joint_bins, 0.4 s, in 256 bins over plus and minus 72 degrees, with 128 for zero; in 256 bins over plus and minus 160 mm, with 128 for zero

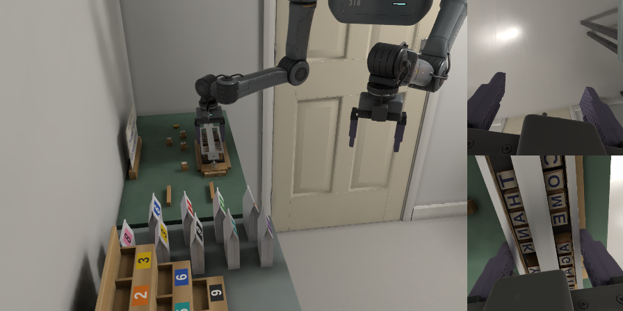R joints -5 0 42 95 60 -94 53, 229 -535 67, 0 0 -100, -42 91 0, 79. L joints 34 -14 -17 78 -3 -114 25, 565 30 291, 0 0 -100, 0 -100 0, 94. Torso joints 670. Base. Camera 1543 -15 773, -83 -27 -48, -30 95 -2

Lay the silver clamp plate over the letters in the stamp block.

129 128 129 127 127 129 127 189 128 128 128 128 128 128 128 255 128 128 128 128
